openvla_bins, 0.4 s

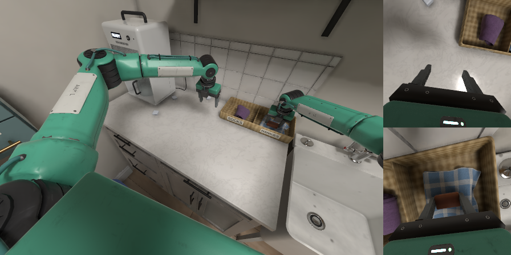R 481 -25 769, 14 50 86, 84 40 -37, 59. L 92 -137 701, 14 51 85, 84 39 -37, 80. Base. Head 22 46. Camera 575, 0 -69 -72

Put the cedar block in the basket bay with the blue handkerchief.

128 131 131 128 128 128 173 128 128 128 128 128 128 185 128 128 128 128 128
